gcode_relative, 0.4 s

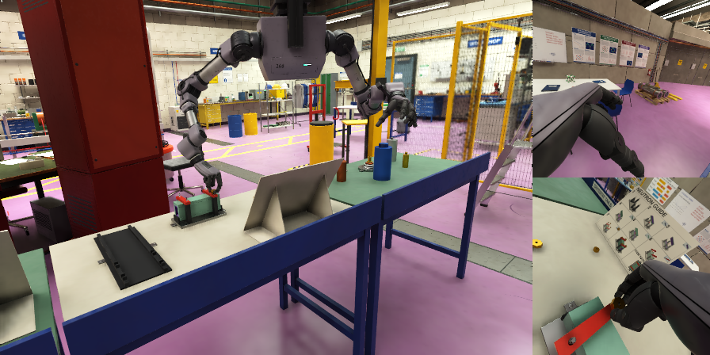R 158 -397 129, -1 -1 -100, 51 86 -1, 17, tips 16 30 124, 22 63 126, 5 61 125, -12 43 56, -28 40 51. L 459 262 427, 40 -63 -66, -92 -32 -24, 96, tips 15 12 123, 26 -105 124, 5 -106 125, -16 -106 122, -40 -102 103. Base. Camera 1521 -317 569, -95 11 -28, 13 99 -4

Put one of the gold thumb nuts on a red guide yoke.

T1 G91 G1 X0.5 Y-0.6 Z0.0 A0.2 B0.0 C-32.1 S2.2
T1 M100 (index) 0.0 -0.5 -0.9
